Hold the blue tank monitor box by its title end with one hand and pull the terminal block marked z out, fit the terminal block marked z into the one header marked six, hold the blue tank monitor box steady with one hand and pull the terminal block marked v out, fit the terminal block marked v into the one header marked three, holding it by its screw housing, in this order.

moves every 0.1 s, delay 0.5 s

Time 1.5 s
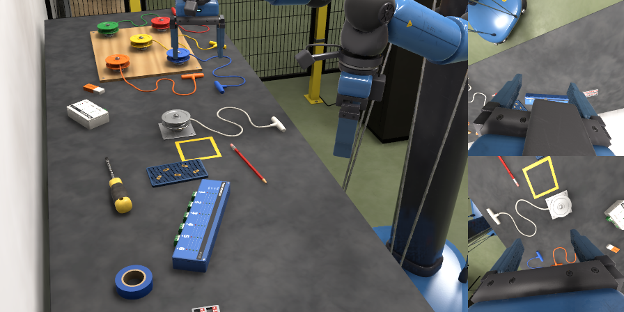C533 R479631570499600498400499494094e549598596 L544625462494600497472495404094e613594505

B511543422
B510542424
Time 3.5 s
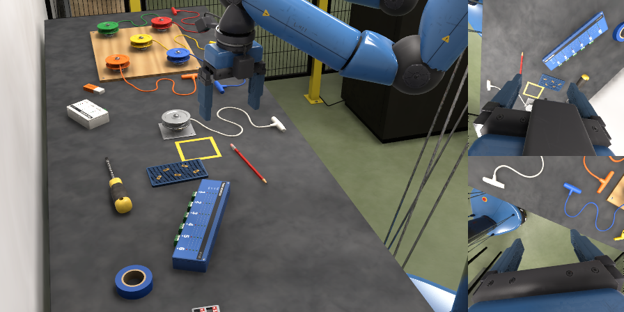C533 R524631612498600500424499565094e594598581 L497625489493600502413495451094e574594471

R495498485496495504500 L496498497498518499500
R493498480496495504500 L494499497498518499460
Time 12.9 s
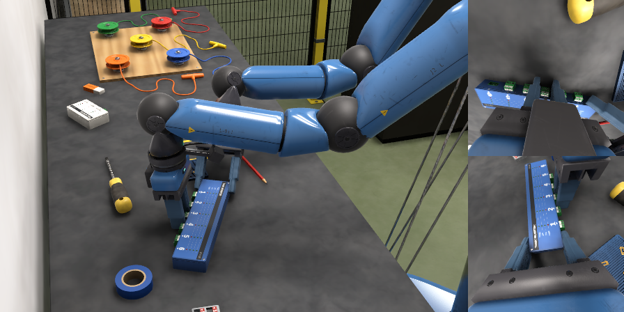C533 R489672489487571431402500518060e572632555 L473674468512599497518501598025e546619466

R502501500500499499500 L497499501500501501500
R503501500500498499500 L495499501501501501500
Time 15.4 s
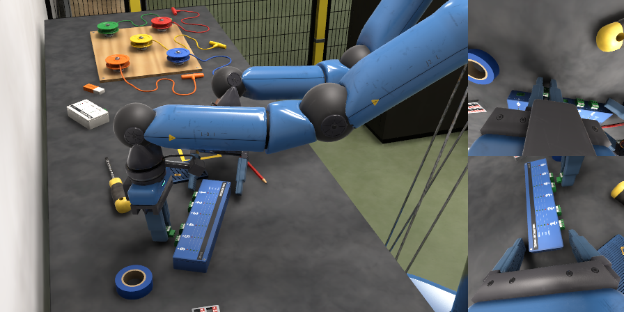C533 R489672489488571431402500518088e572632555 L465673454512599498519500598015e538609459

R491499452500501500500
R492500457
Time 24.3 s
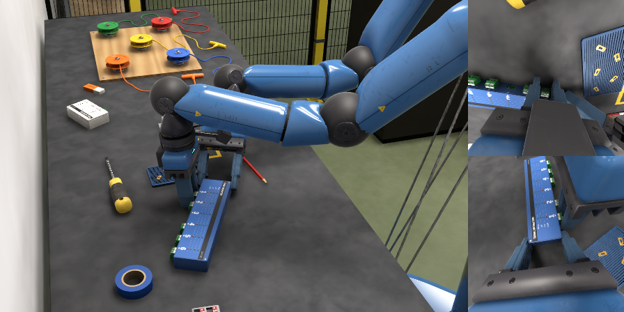C533 R490673493488571430402500518060e574633557 L477674485512599497517500598025e549621473

R503501500500499499500 L496498501
R504501500 L494498501500501502500
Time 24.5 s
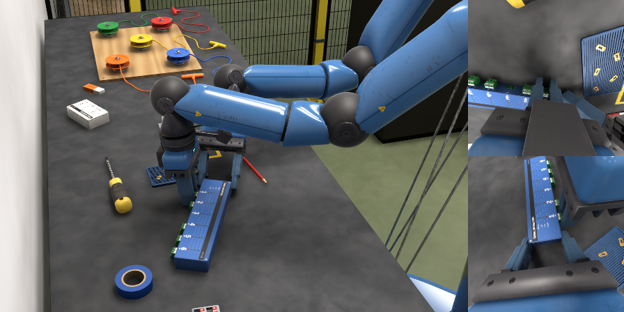C533 R490672492488571430402500517060e574633557 L477674485512599498517500598015e549621473

R505501499 L492497502501502503500
R506501499500497499500 L490497502501502503500
L489497502500502503500
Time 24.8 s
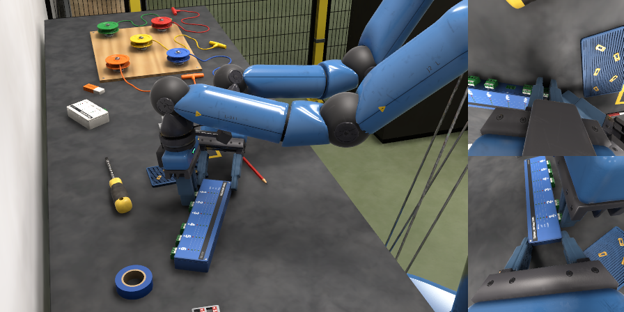C533 R490672492488571430402500518060e574633557 L477674485512599498518500598015e549621473

R505501499 L490498501500500502500
R499500501500501500500 L495501500500497498500
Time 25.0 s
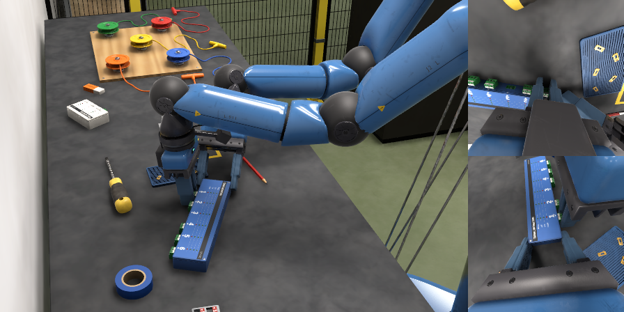C533 R490672493487571430402500518060e574633557 L476674485512599497518500598015e548620473

R498500501 L497502499500497497500
R498500500
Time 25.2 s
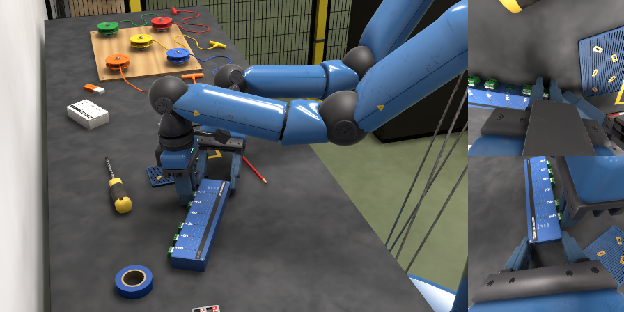C533 R489672493486571431402500519060e574633557 L476674485511599498520500598015e548620473

hold
hold
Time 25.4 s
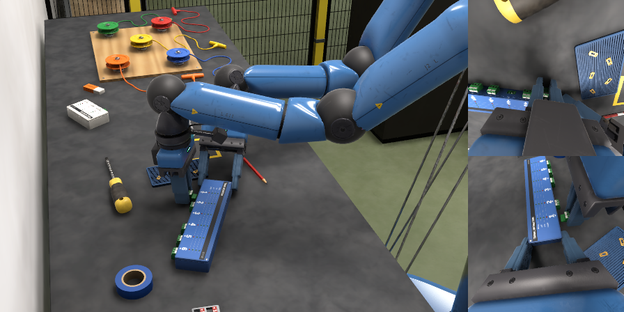C533 R491673492489571430401500517060e574633557 L473674486509600498521500598015e547619474

hold
hold
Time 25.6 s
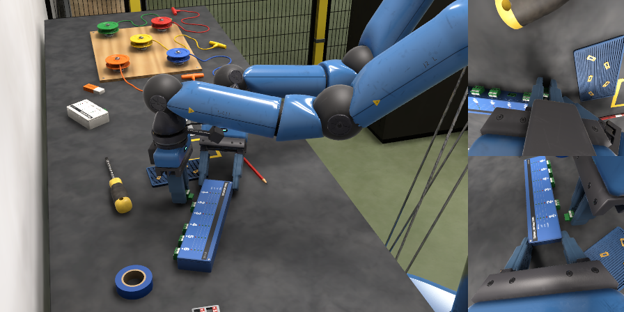C533 R491673493488571430401500517060e574633557 L472674486510599498519500598015e545617474

R500500500500500500528 L498499494
L495497486
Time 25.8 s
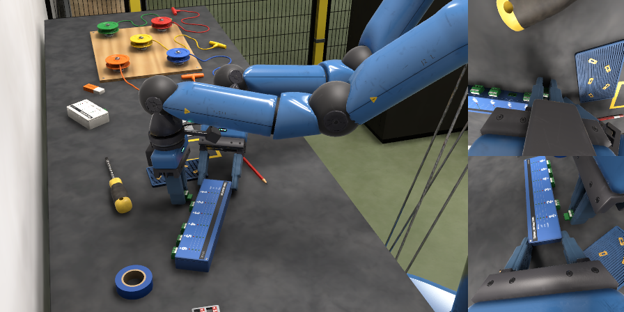C533 R490673493488571430401500517060e574633557 L471674485512599498518500598015e544616474

L494496478
L494497471
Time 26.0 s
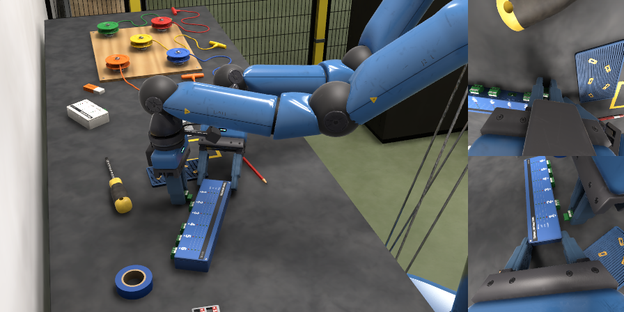C533 R490673493488571430402500517060e573633557 L472674485511599498518500598015e544616474

L496500471500501500500
R500498500 L498503476
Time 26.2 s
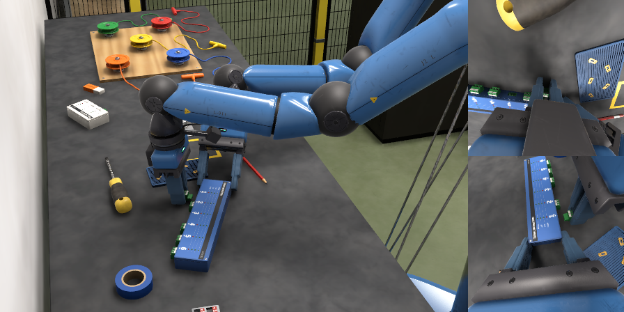C533 R490673493488571430402500517060e573633557 L472674485511599498518500598015e544616474

R501490500 L503503485499500500500
R501483498 L507501493
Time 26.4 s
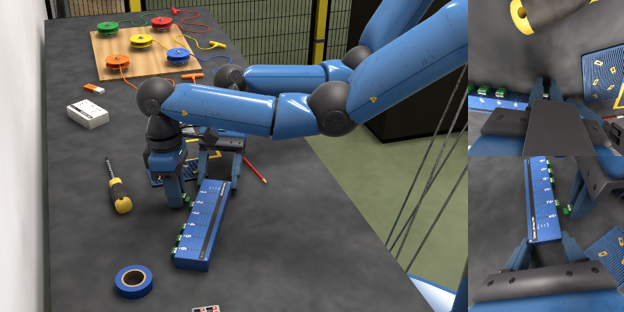C533 R490673493488571430402500517060e573633557 L471674482512599498518500598015e543615473

R499485488 L506500497
R497490477 L503500499
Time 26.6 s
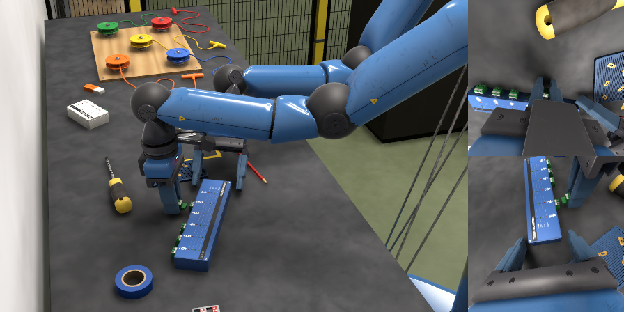C533 R490673493488571430402500517088e573633557 L469673474512599498518500598015e542615470

R496496472
R495501474500500500460
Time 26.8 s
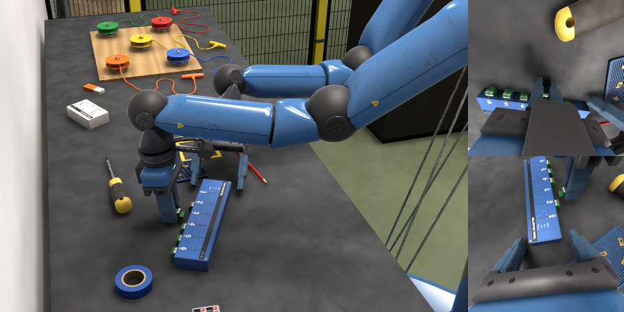C533 R490672493488571430402500517088e573633557 L469674470512599498519500598015e542614467

R497508485500500500460
R500511495500500500460
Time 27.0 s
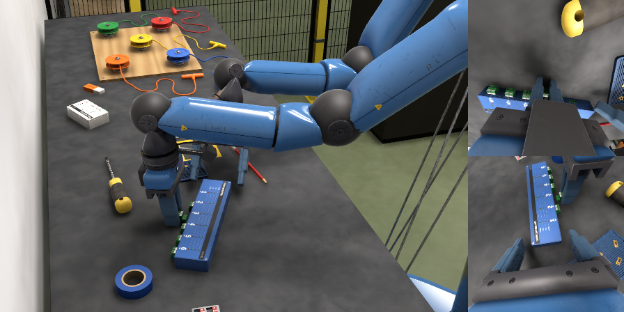C533 R490669492488571430402500517088e573633557 L470674469512599498519500598015e543616466

R501508500500500500460
R500503501500500500460
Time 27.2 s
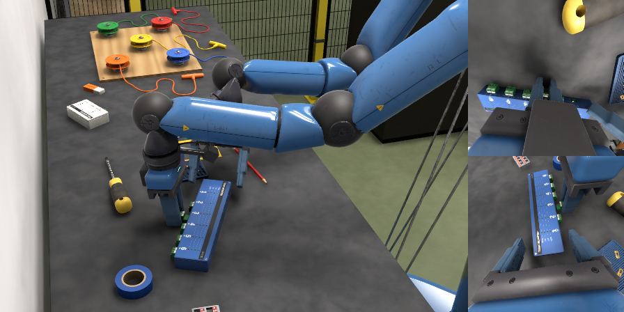C533 R489666486488571430402500517088e572632555 L471674469512599497519500598015e544617466

R500501501500500500490
R500501501500500500490
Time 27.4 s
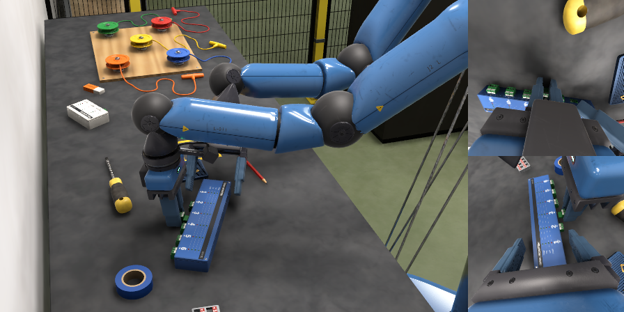C533 R488667480488571430401500517088e569630552 L471675468512599497519500598015e544617466

R500501500500500500490
hold
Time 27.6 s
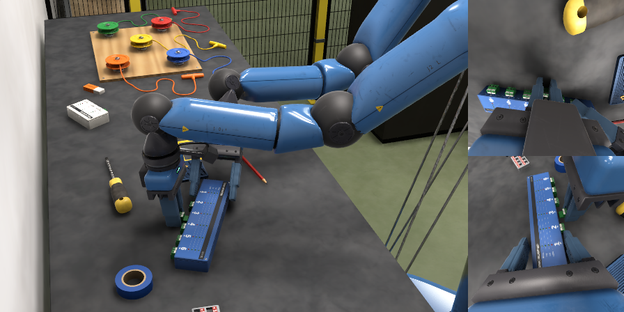C533 R488670480488571430401501517069e569629551 L471675468512599497519500598015e544617466

hold
hold
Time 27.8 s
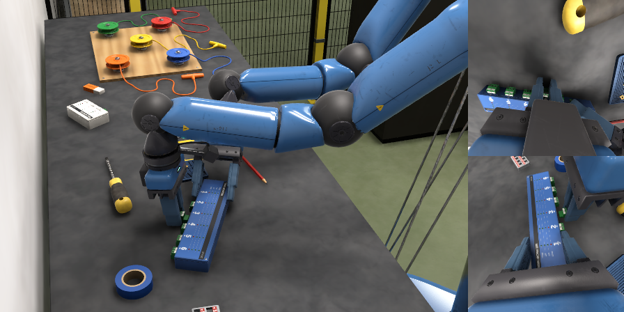C533 R488670480488571430401501517060e569629551 L471674469512599497519500598015e544617466

hold
hold
L502500500
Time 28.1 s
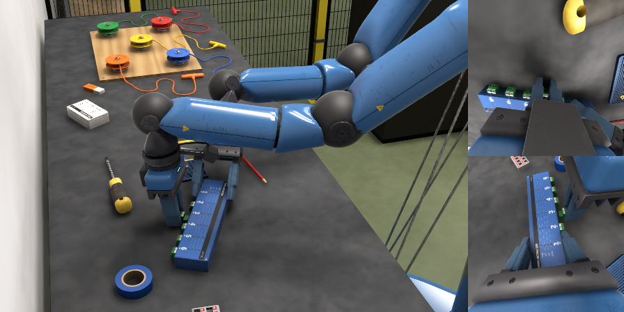C533 R488670480488571430401501517060e569629551 L471674469512599497519500598015e544617466

L504500500
R500502501 L503500500
L503500500
R499502501500501501500 L504500500500500499500
L504501499
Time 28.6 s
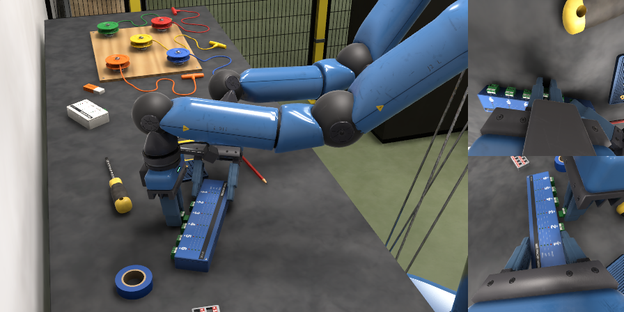C533 R488670480488571430401501517060e569629551 L471674469512599497519500598015e544617466

hold
hold
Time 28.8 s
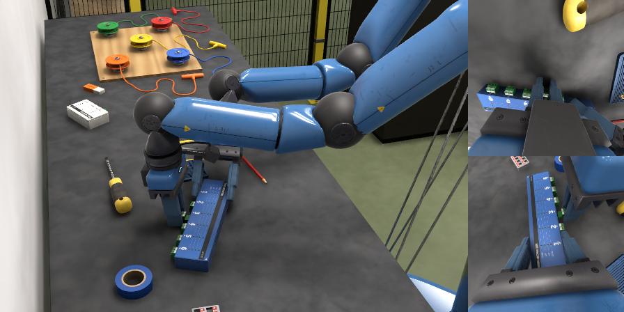C533 R488670480488571430401501517060e569629551 L472674469512599497519500598015e545618466

R498502501
hold
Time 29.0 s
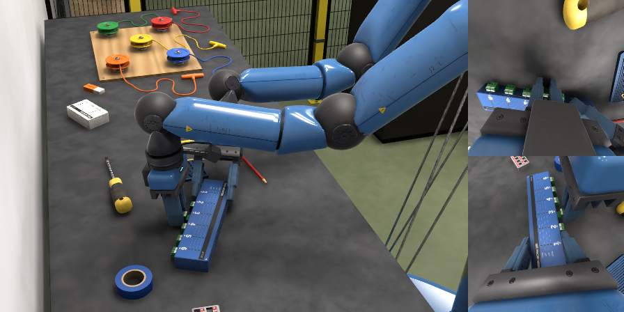C533 R488670480488571430401501517060e569629551 L472674469512599497519500598015e545618466

L502500500
R496502501500502501500 L504500500
